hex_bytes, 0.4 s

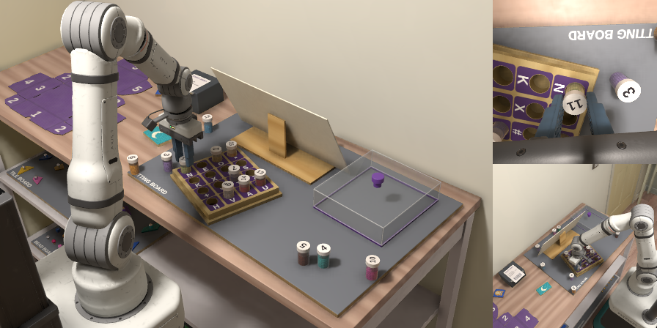R -206 920 1322, 0 100 0, -74 0 67, 27. Base. Camera 996, -3 58 81, 100 5 0

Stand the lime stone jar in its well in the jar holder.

7FE800805800800800A92800800800
